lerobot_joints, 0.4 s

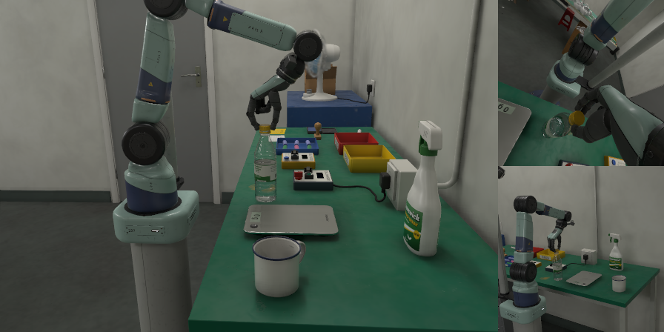R joints -98 13 -7 96 8 107 -169, 0 330 218, 0 0 -100, -18 -98 0, 27, tips 15 25 125, 24 67 126, 7 66 126, -10 40 66, -21 39 60. Camera 1115 395 435, -95 -10 -29, -9 100 -3
{"j1.pos": -98.1, "j2.pos": 13.1, "j3.pos": -7.3, "j4.pos": 96.2, "j5.pos": 8.4, "j6.pos": 107.1, "j7.pos": -169.3, "grip.pos": 28, "thumb_x.pos": 14.6, "thumb_y.pos": 24.9, "thumb_z.pos": 125.2, "index_x.pos": 24.3, "index_y.pos": 66.6, "index_z.pos": 126.0, "middle_x.pos": 6.8, "middle_y.pos": 66.2, "middle_z.pos": 126.3, "ring_x.pos": -10.0, "ring_y.pos": 40.3, "ring_z.pos": 65.9, "little_x.pos": -21.2, "little_y.pos": 39.4, "little_z.pos": 59.8}

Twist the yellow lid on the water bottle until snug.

{"j1.pos": -98.1, "j2.pos": 13.1, "j3.pos": -7.3, "j4.pos": 96.1, "j5.pos": 8.4, "j6.pos": 107.2, "j7.pos": -169.3, "grip.pos": 10, "thumb_x.pos": 16.3, "thumb_y.pos": 39.4, "thumb_z.pos": 120.8, "index_x.pos": 23.1, "index_y.pos": 59.7, "index_z.pos": 123.5, "middle_x.pos": 5.5, "middle_y.pos": 58.1, "middle_z.pos": 122.7, "ring_x.pos": -9.9, "ring_y.pos": 40.3, "ring_z.pos": 62.9, "little_x.pos": -21.2, "little_y.pos": 39.4, "little_z.pos": 56.8}
